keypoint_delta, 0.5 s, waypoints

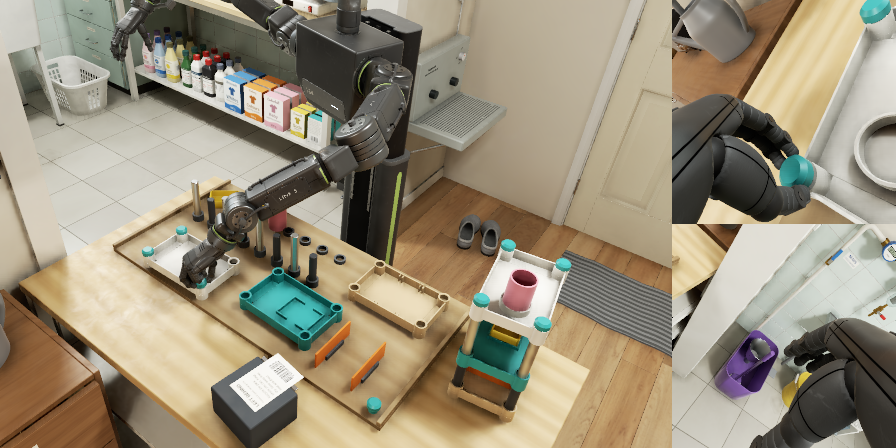R -525 625 1568, 0 100 0, -61 0 -79, 81, tips 13 -10 103, 18 89 104, 3 90 105, -11 90 102, -24 88 86. L -252 894 944, 0 100 1, 92 0 39, 21, tips 12 -21 104, 20 -56 105, 5 -55 105, -9 -36 47, -18 -35 43. Base. Camera 1796, 3 61 80, 100 -6 0

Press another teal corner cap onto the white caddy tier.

R500500500 L500504500485500493514500506t504471488i498515495m499515493r500500501l500501501 B500500500
